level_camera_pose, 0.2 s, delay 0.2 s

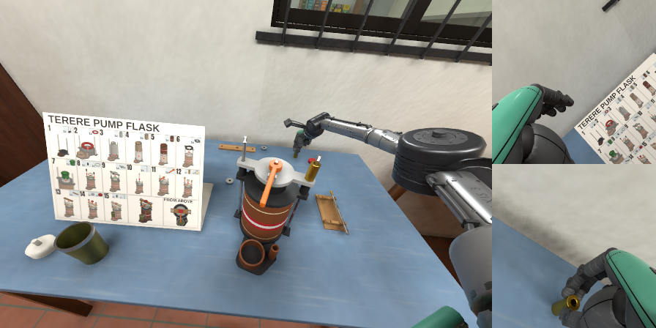R 275 431 642, 0 100 1, 16 -1 99, 11, tips 15 32 124, 24 57 126, 6 59 125, -10 40 61, -21 39 55. L -456 2 105, 10 93 35, -28 36 -89, 96, tips 15 12 123, 21 -106 124, 4 -106 125, -13 -107 122, -28 -104 102. Base. Head -19 27. Camera 473, 5 64 77, 100 -7 0
R569608410500600501516499599011t500500500i500500500m500500500r500500500l500500500 L386500276510593535472536411096t500500500i500500500m500500500r500500500l500500500 B500500500 E500500

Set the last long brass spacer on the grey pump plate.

R569600410500600501516499599000t502517495i498490497m500491496r500501497l500500498
